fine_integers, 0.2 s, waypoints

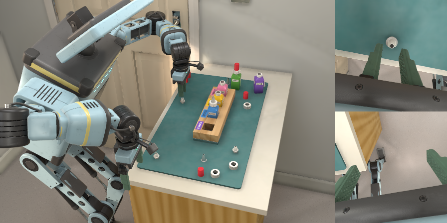R 385 -314 182, 0 0 -100, 0 -100 0, 110. L 386 310 69, 0 0 -100, -7 -100 0, 28. Base. Camera 775 -1111 1074, -25 76 -60, 96 27 -6
38476,-31380,18157,31413,-15,69,11000,38632,31039,6869,-31364,1056,-64,2807,0,0,0

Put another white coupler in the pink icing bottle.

38485,-31354,18058,31412,-23,21,11000,38611,30900,5269,-31373,1239,-3,2807,-4,-23,1
